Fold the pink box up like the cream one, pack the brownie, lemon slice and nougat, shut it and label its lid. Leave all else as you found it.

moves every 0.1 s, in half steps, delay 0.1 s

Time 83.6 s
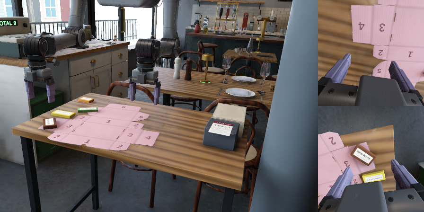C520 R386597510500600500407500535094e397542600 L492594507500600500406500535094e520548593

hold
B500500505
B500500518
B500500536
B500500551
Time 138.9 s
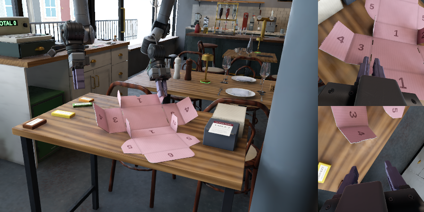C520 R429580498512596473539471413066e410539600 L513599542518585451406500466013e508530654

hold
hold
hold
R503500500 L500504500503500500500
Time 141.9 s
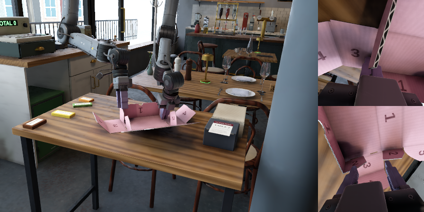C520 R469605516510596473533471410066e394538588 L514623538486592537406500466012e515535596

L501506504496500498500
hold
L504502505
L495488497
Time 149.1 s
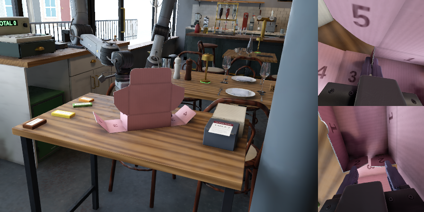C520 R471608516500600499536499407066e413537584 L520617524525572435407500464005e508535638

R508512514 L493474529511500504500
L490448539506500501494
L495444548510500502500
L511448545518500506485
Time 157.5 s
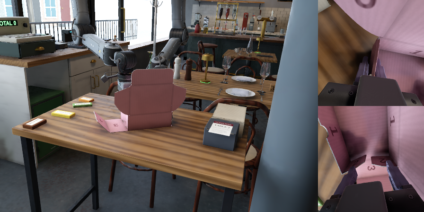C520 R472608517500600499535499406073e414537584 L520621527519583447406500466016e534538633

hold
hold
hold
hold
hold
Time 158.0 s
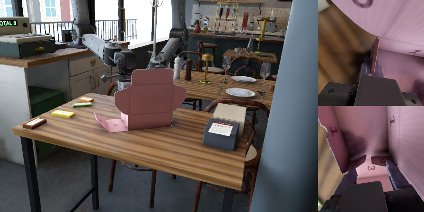C520 R472608517500600499535499406073e414537584 L519621527518583448406500467009e534538633

L505510503500498500509
L504520502
L504530502
L501538502
L501534502499498498509
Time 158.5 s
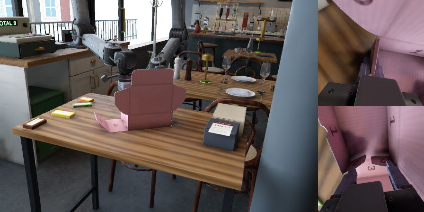C520 R472608517500600499535499406073e413537584 L519622527518584449406500466011e534538632

hold
L503528500
hold
L503526500493498498500
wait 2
R493516508500500500486 L503526500493498498510
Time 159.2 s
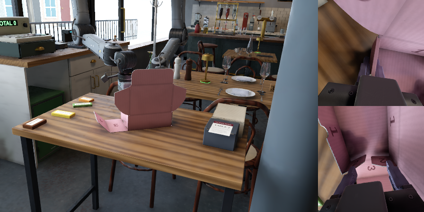C520 R472608517500600499535499406073e413537584 L519622528518585450406500466011e533538632

L503526500493498498505
hold
hold
hold
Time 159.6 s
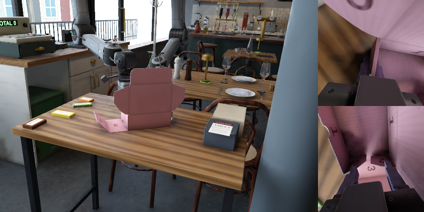C520 R472608517500600499535499406059e413537584 L519622528518585450406499466011e533538632

R495512507503500500500
hold
hold
R493508508 L503526500495498497493
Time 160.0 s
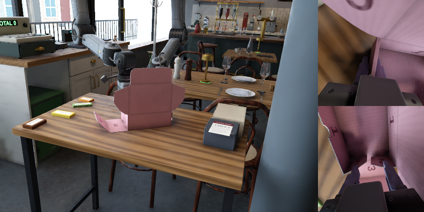C520 R472608517501600499535499406059e413537584 L519623528517585450406499466016e533538632

R484488513 L503522497493500495500
R473466517501504502481 L503516495492500496494
R460462511496522498500 L504512492493502498495
R454474504493542495460 L502508490493502498495
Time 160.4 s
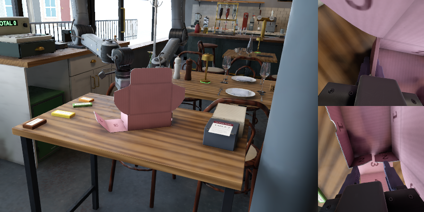C520 R467603520501600498529498404059e410539590 L519623528517585450406500467010e534538632

R450486502492556493500 L504506492
R453490499489560493460
R452494495489560493460
R455496492491560492471 L502506496493500498500
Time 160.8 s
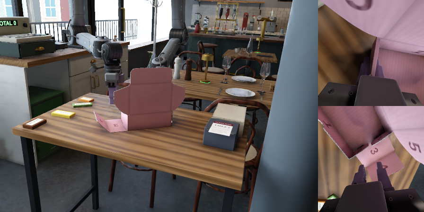C520 R457600519504599490485491402015e402539598 L519623527517585450405500467010e534538631

R456500484495560491500
R459506474499560493500
R461508467502560493500
R461508467502560493500
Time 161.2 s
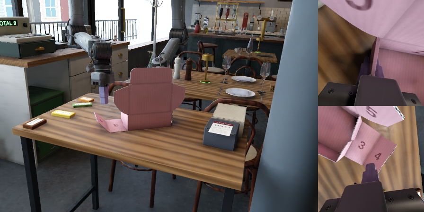C520 R447601514505599487442492419000e402539601 L519622527517584449405500467010e534538631

R459508469502560493500
R459508469504560492500
R462512469504560492500e535498490
R466520474502554493500e534498488
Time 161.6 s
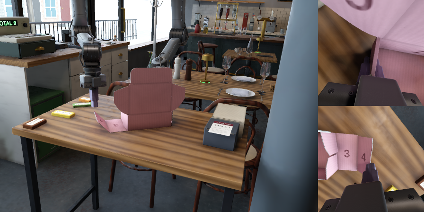C520 R439603508505599487411499454000e408539599 L519622527517584449405500467010e534538631

R479532484500532497500e527498491
R489542493500512500500e518498493
R499530498
R500510500
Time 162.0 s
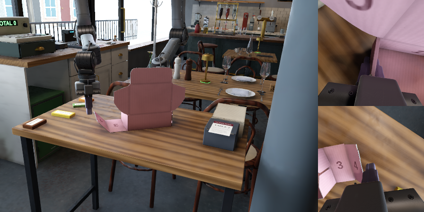C520 R436610505505599487405500468000e413539598 L519622527517584449405500467010e534538631

hold
hold
R506542501
R513576503
R528550509
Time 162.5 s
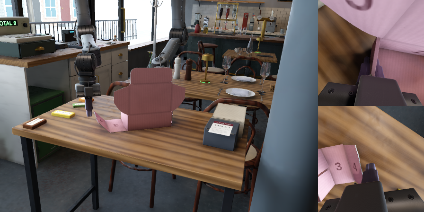C520 R436614505504599487405500468000e414538597 L519622527517585449405500467010e534538631

R534504511
R536486512
R532490511500502500500
R528510509
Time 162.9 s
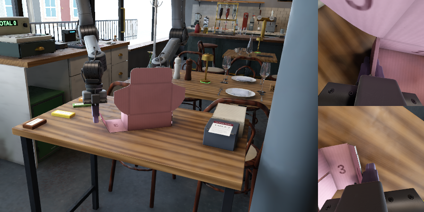C520 R443619508504599487405500468000e416538597 L519622527517585449405500467010e534538631

R526530507
R522534508
R518528506
R515516506
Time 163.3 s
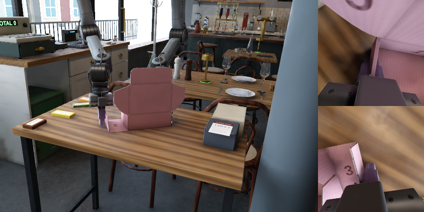C520 R449624510504599487405500469000e419537596 L519622527517585449405500468010e534538631

R513502503
R510494502
R507484502
R508474504
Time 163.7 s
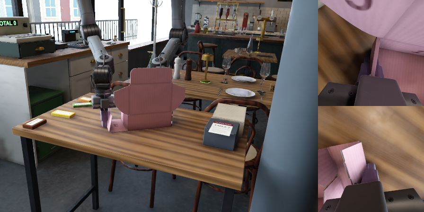C520 R450624510504599487405500469000e420537596 L519622527517585450405500467010e534538631

R514466504
R518466506
R522468508
R527472511
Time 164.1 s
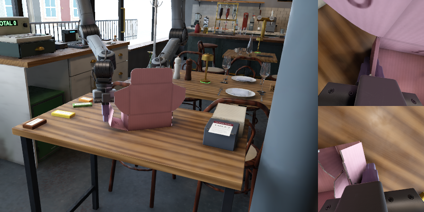C520 R452617510504599487405499469000e418538597 L520622527518585450406500467010e534538631

R534476514
R538482516495498497500
R538490516491500495500
R528500513493500495500
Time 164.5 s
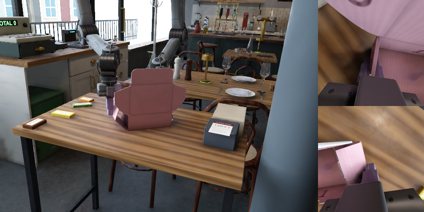C520 R457611512504599485405499468000e416538598 L520623527518585450406500467010e534538631

hold
hold
hold
R515494506493500498500
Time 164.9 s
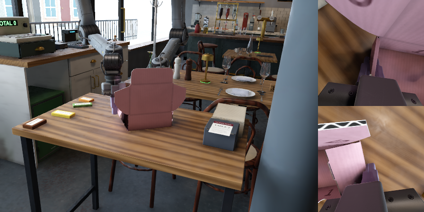C520 R461611513506598482405500468000e417538600 L520622527518584449406500467010e534538631

R526490510486502496500
R519494508489502496500e480504511
Re457506488
Re448506477
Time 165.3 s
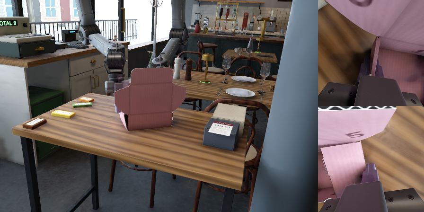C520 R465610515508597475405500469000e416538602 L520622527517584449405500468010e534538631

Re452504475
Re453502474
Re457500473
Re462498472
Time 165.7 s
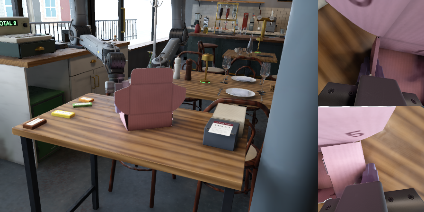C520 R465610515508597475405500469000e402539595 L520622527517584449405500467010e534538631

Re465496469
Re468494467
R499492498501498492540e476496489
R495478497498494478540
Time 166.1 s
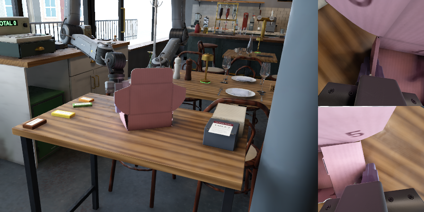C520 R465609515508596475405500468000e395538590 L520622527517584449405500467010e534538631

R488470494496490467540
R484474493498488463540
R484486490500488464540
R487498490504488466540
